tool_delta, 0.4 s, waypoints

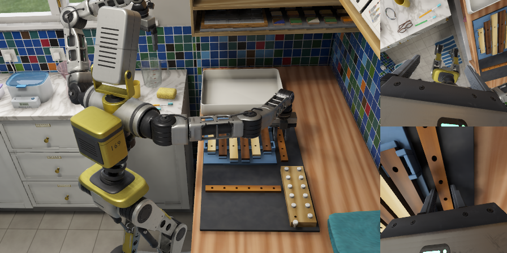R 333 1104 1355, 0 100 0, 100 0 -6, 35. L -228 705 1515, 0 100 0, 79 0 -62, 110. Base. Camera 1132, -3 60 80, 100 6 0

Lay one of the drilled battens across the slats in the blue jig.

R500500500500500500465 L500500500 B500500500
